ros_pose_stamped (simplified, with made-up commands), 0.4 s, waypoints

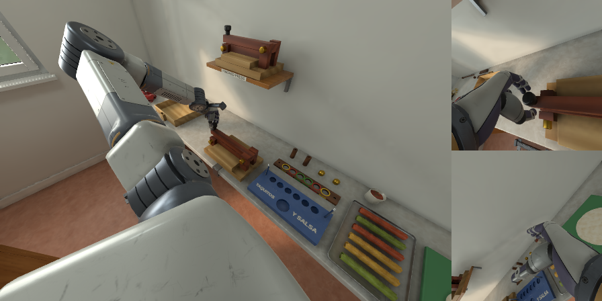R 520 -162 368, 26 96 -9, 92 -27 -27, 96, tips 15 -12 123, 21 106 124, 4 106 125, -13 107 122, -28 104 102. L 328 688 149, 4 -1 -100, -68 -73 -2, 44, tips 14 -17 124, 24 -77 125, 6 -77 125, -10 -41 66, -21 -39 60. Base. Head 63 46. Camera 86 72 633, 32 62 -72, 89 -45 0
right_pose: {position: {x: 0.5201, y: -0.1622, z: 0.3680}, orientation: {x: -0.642, y: -0.368, z: -0.473, w: 0.478}}
right_gripper: {position: 0.0960}
right_thumb: {thumb_x: 0.0149, thumb_y: -0.0120, thumb_z: 0.1231}
right_index: {index_x: 0.0211, index_y: 0.1056, index_z: 0.1242}
right_middle: {middle_x: 0.0039, middle_y: 0.1063, middle_z: 0.1253}
right_ring: {ring_x: -0.0126, ring_y: 0.1067, ring_z: 0.1216}
right_little: {little_x: -0.0281, little_y: 0.1044, little_z: 0.1022}
left_pose: {position: {x: 0.3280, y: 0.6877, z: 0.1491}, orientation: {x: -0.930, y: 0.367, z: -0.020, w: 0.002}}
left_gripper: {position: 0.0444}
left_thumb: {thumb_x: 0.0144, thumb_y: -0.0172, thumb_z: 0.1240}
left_index: {index_x: 0.0238, index_y: -0.0765, index_z: 0.1253}
left_middle: {middle_x: 0.0064, middle_y: -0.0767, middle_z: 0.1253}
left_ring: {ring_x: -0.0096, ring_y: -0.0406, ring_z: 0.0659}
left_little: {little_x: -0.0210, little_y: -0.0386, little_z: 0.0601}
base: {forward: 0.0000, left: 0.0000, turn_left: 0.000}
head: {pan: 1.100, tilt: 0.804}

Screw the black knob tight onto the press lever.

right_pose: {position: {x: 0.5210, y: -0.1626, z: 0.3678}, orientation: {x: -0.642, y: -0.367, z: -0.473, w: 0.478}}
left_pose: {position: {x: 0.3290, y: 0.6875, z: 0.1484}, orientation: {x: -0.986, y: 0.165, z: -0.020, w: 0.006}}
left_gripper: {position: 0.0449}
left_thumb: {thumb_x: 0.0145, thumb_y: -0.0171, thumb_z: 0.1240}
left_index: {index_x: 0.0238, index_y: -0.0764, index_z: 0.1253}
left_middle: {middle_x: 0.0063, middle_y: -0.0766, middle_z: 0.1253}
left_ring: {ring_x: -0.0096, ring_y: -0.0404, ring_z: 0.0653}
left_little: {little_x: -0.0208, little_y: -0.0386, little_z: 0.0601}
base: {forward: 0.0001, left: -0.0001, turn_left: 0.000}
head: {pan: 1.098, tilt: 0.803}
